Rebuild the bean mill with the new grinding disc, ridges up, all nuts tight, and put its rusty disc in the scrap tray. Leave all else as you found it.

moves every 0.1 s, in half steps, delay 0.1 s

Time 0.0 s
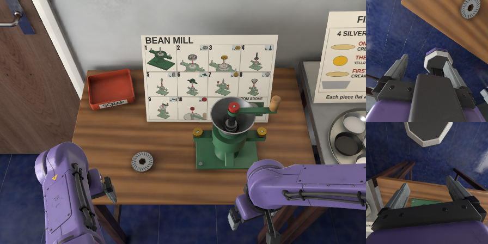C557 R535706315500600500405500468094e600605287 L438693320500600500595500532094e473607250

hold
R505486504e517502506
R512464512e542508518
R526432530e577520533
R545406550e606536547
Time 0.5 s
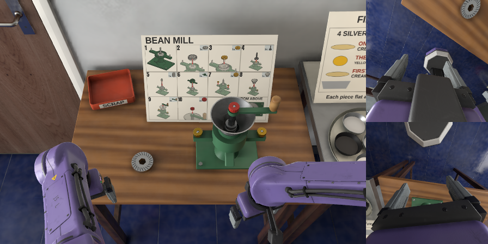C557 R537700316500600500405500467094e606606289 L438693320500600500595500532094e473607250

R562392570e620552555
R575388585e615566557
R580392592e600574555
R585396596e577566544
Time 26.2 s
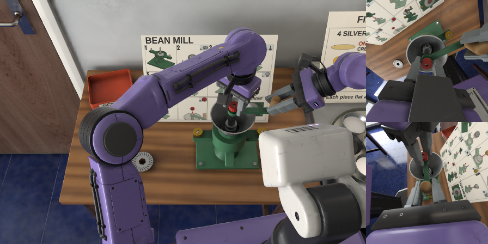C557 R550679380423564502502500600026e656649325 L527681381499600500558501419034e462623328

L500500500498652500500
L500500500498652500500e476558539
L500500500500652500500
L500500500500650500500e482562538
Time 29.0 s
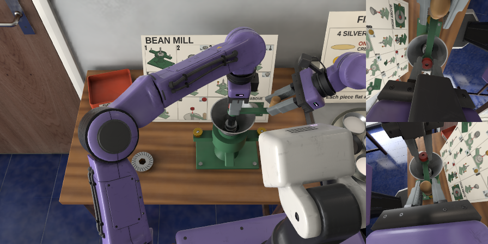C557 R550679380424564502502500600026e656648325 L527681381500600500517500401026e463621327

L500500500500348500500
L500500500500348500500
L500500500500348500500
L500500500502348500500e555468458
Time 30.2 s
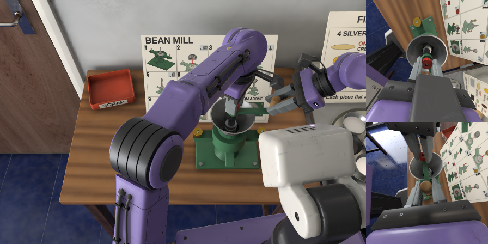C557 R550679380423564502502500600026e656649325 L528681381500600500549500587026e482610312

hold
hold
L500500500500550502510e477506517
L500500500500600502508
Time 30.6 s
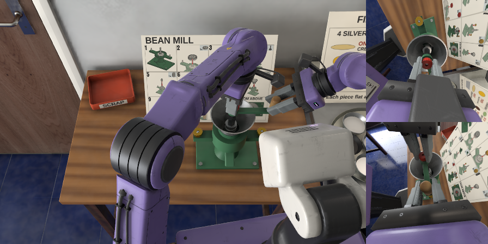C557 R550679380423564502502500600026e656649325 L528681381500600500553500585036e481610312

L500500500500638502500
L498500502500648500500e441526543
L500500500500650500500
L498500500500652500500
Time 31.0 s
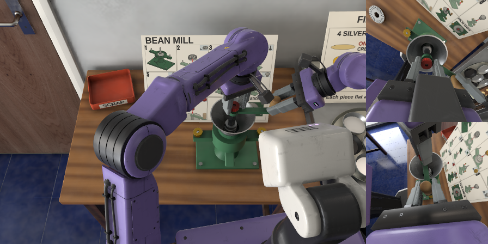C557 R550679380423564502502500600026e656649325 L528681381500600500598500518034e472614319

L500500500500652500500e450540545
L500500500498652500500
L500500500498652500500e456550546
L500500500500652500500
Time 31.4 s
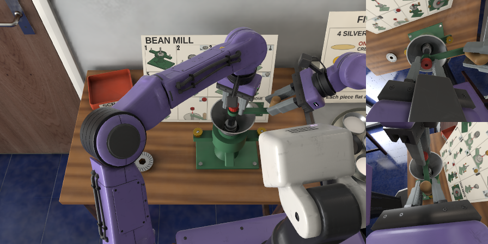C557 R550679380423564502502500600026e656649325 L528681381500600500575500434034e464621326

L500500500500652500500e467554543
L500500500500652502500
L498500500500652502500e475558541
L500500500500652500500
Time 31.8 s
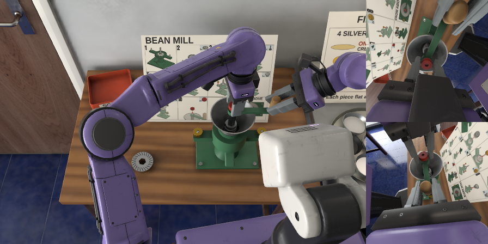C557 R550679380423564502502500600026e656649325 L528681381499600500495500400034e459630333

L500500500500650500500e482562536
L500500500500650500500
L500502500500652500500e493564533
L500502500500652500500
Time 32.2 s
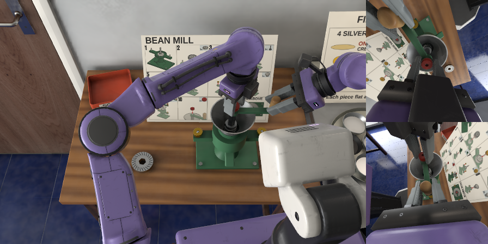C557 R550679380423564502502500600026e656649325 L528681381500600500419500441034e456640339

L500502500500652500500e503566531
L498500500500652500500
L500500500500652502500
L500500500500652502500
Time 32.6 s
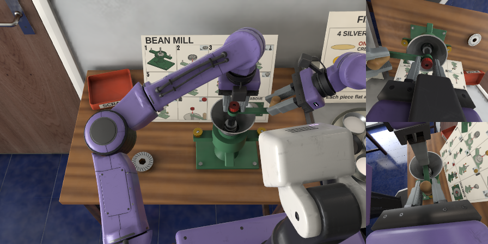C557 R550679380423564502502500600026e656649325 L527681381500600500407500538034e457651344

L500500500500652500500e505526509
L500500500500634500466e502508502
L500500498500552500500
L500500498500456500500
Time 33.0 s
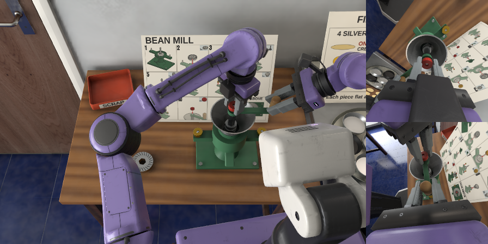C557 R550679380423564502502500600026e656649325 L528681381500600501448499585027e457654345

L498500500500384500500
L498500500500356500500e494434475
L500500500500348500500
L500500500500348500500e502440472
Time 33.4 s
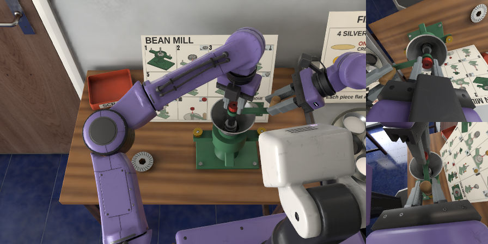C557 R550679380423564502502500600026e656648325 L528681381499600500404499528027e456643341

L500500498500348500500
L500500498500348498500
L500500498500348500500e514440464
L500500500500348500500
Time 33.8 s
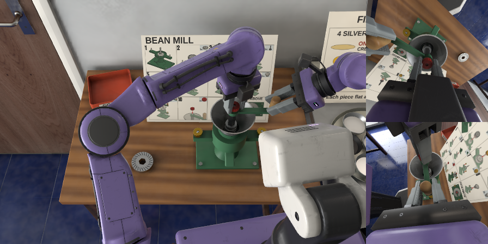C557 R550679380423564501502500600026e656649325 L527681381499600500419500442027e458632335

L500500500500348500500e522448463
L500500500502348500500
L500500500502348500500
L502500500502348500500e535450459
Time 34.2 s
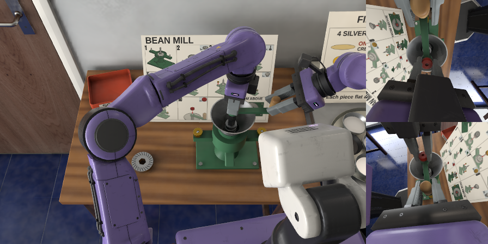C557 R550679380423564502502500600026e656649325 L527680381500600500495500400027e462623328

L502500500502348500500
L500500500502348500500
L500500502502348500500e547462457
L500500502502348500500
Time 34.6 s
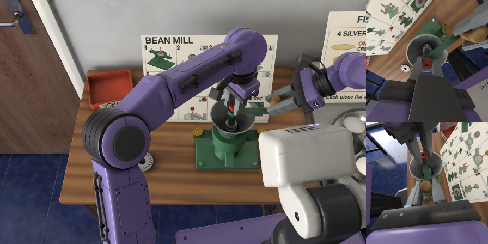C557 R550679380423564502502500600026e656648325 L527680380500600500575500434027e469615321

L500500502502348500500
L500500502502348500500
L500500502502348500500e557480460
L500500502500348502500e538490476
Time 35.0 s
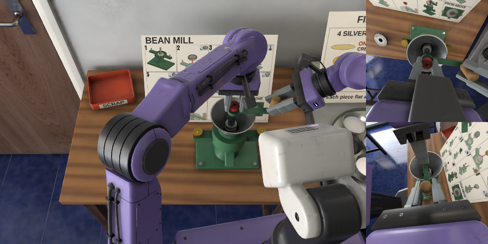C557 R550679380423564502502500600026e656649325 L528680381500600500599500517027e479611314

L500500502500348502500e520496487
L498500502500356500500e509498495
L498500500502398500500
L500500500502446500500
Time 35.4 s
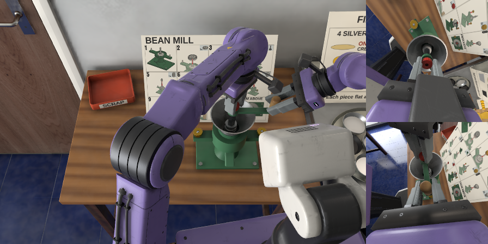C557 R550679380423564502502500600026e656649325 L527680381500600500554500584027e482610312

L500500500
L500500500500496500500
hold
hold
L500496500
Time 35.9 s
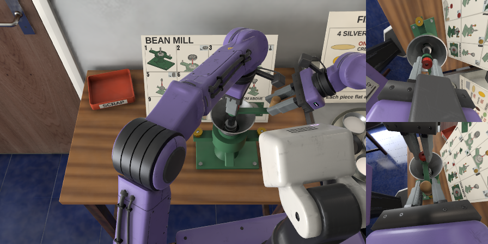C557 R550679380423564502502500600026e656649325 L528680381500600500548500588027e483610311

L500494500
L500494500
hold
hold
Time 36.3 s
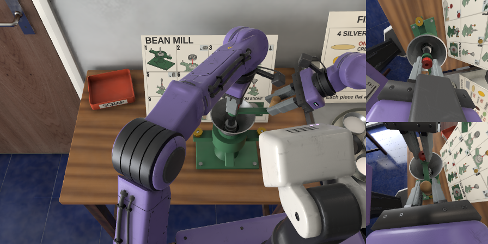C557 R550679380423564502502500600026e656649325 L528680381500600500548500588027e483610311

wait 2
R502510500500500514500 L498482500
R504520501502502527500 L494466501500502500500
R506526499500502536500 L475458502500508500500e474494498
R506524499501500535523 L450468506500516500500
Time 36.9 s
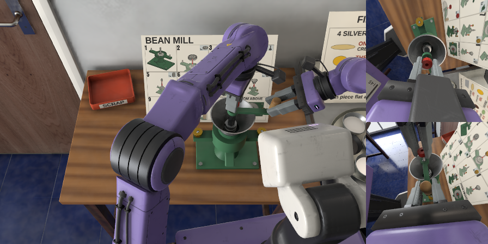C557 R551682380415552502503500600027e659656323 L526674381500600500550500587027e481609311

R502516500501500522500 L415502511500526500500
R498508502501500508500 L389538513498534500500
R486506500501500484500 L378574513498536500500
R474508500498500463500 L382594514500536500500e415516515
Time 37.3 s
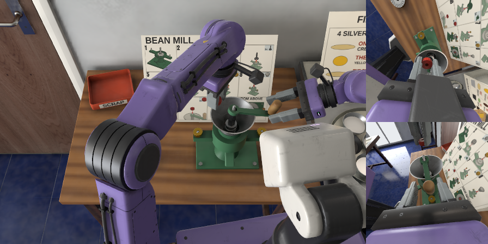C557 R551684380412548502502500600049e661659322 L510679383500600500563500577027e469609311

R465508501498500447500e444396548 L391608513500534500500e418524521
R461508502500500439500e423378549 L397618512502532500500e425532527
R461508502500500437500e408374544 L407626510500530500500e436536530
R464508500500500437500e391374537 L418632507502528502500e446542536
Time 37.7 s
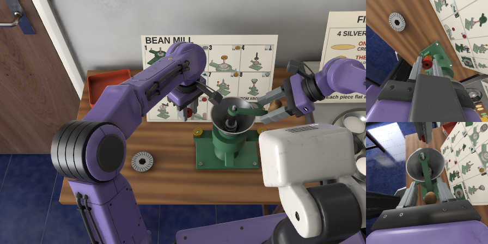C557 R544685380432574501502500600049e649640330 L493699385500600500577500564027e456614315

R464506500500502437500e378384531 L432638507502526502500
R465504501500500437500 L444642505502524500500
R467502501499500441500 L457644503500520500500
R472500500498500449500e370422500 L469638503500516500500
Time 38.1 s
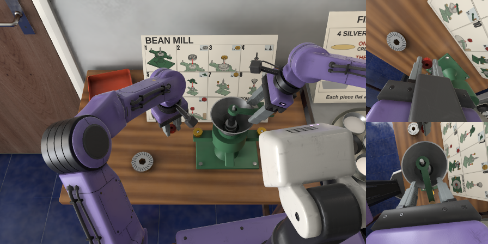C557 R539686381464593501502500600049e628622335 L482723386500600500586500552027e450623323

R482500499499500465500e406446493 L486616502502512500500
R492500499501500484460 L494590501502508500500
R500500500501500496460 L502560500
R502500500500500500462 L502540500
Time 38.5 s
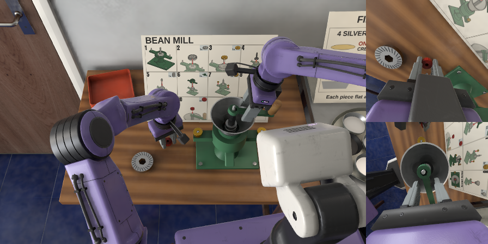C557 R536686380478598500502500600015e616615334 L480740386500600500589500547027e450630330

hold
R500500500 L500510500500500500517
hold
hold
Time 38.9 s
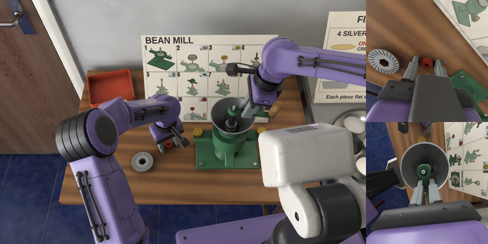C557 R536686380478598500502500600015e616615334 L480743386500600500589500546044e451631332

hold
hold
L500498500
hold
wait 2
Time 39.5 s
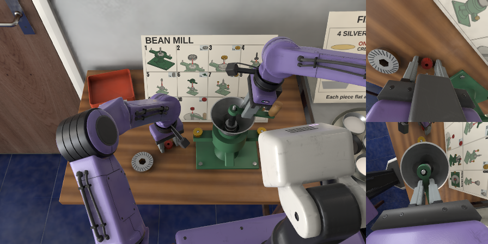C557 R536686381478597500502500600015e616615334 L480743386500600500589500546044e451631332

R500494500501500482500 L500482500
R500488500499500465500e418466481 L500460500e487484482
R500480500500500460500e406462477 L504424501501504494500
R500472500499502467500 L507396497500510488500
R500458498 L517370497501516482500
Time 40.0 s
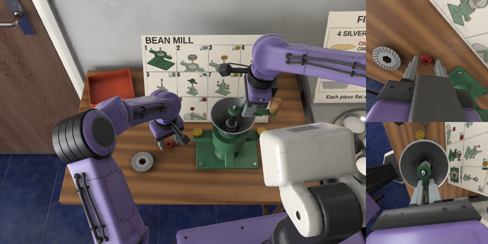C557 R536684381495600500502500600015e604610331 L480735386501600500589499545044e447627327

R505442497499500492500 L532358493501522478490
R510428485 L546354491502526474500e454480444
R519424471e510478449 L556354489503528470500e457488453
R535454443 L567358486505532466500e462496462
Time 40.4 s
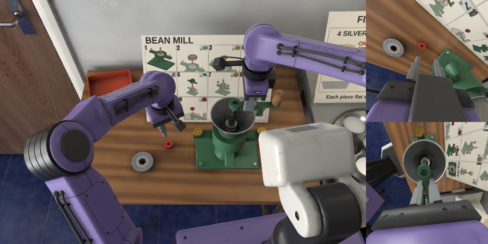C557 R537675379500600500503500600015e603608326 L486711385514599501593486534034e439623317

R551498421 L579364484506534462500e470500473
R556542418 L594380480510538461500e474508484
R539544443 L598400481510536461500
R520528475498498500500 L571438487509528471500
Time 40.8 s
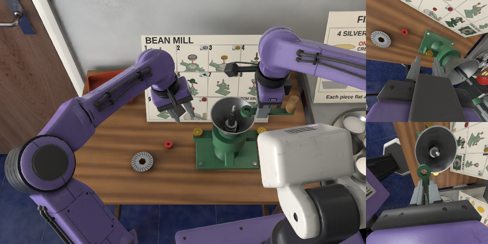C557 R545674367500600500502500600015e612606317 L499689382535594501593466514034e435623313

L535470493
R498502500 L510492500
hold
hold
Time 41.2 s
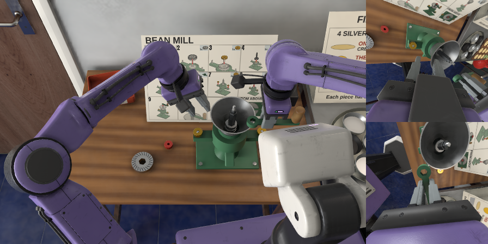C557 R546676366500600500502500600015e612606317 L506683381544590499590456504034e434624313

hold
hold
L514502498503504492500
L529504496504508488500
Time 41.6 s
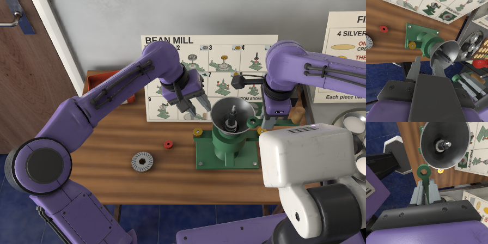C557 R546676366500600500502500600015e612606317 L506683381544590499590456504034e434624314

L537516496504508488500
L535530497503506492500
L531544499
L529548498
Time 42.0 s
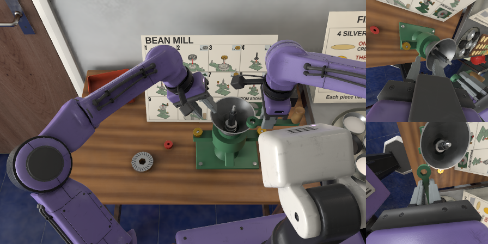C557 R546676366500600500502500600015e612606317 L512686381549587499587451499034e434626316

L525542498
L518532499
L510518500
hold
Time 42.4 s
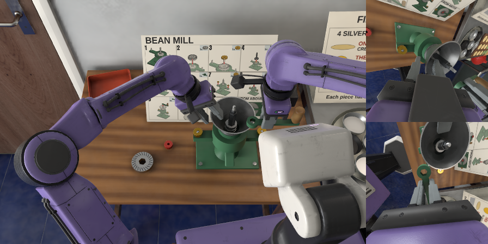C557 R546676366500600500502500600015e612606317 L516693381549587499587451499034e436627319

hold
hold
L500500500500500500466
hold
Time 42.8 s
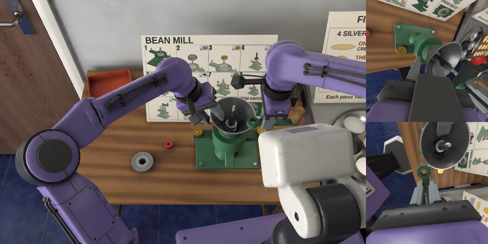C557 R546676366500600500502500600015e612606317 L516694381549587499587451499034e436627319

hold
hold
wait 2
R499484504500500500529
R499482504
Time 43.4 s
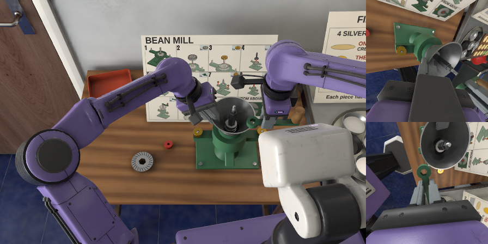C557 R546676366500600500502500600015e612606317 L516694381549587499587451499005e436627319

hold
hold
hold
hold
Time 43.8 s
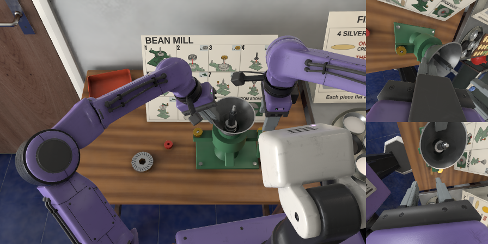C557 R546674366500600500502500600044e612606316 L516694381550587499587450499005e436627319

hold
hold
hold
hold
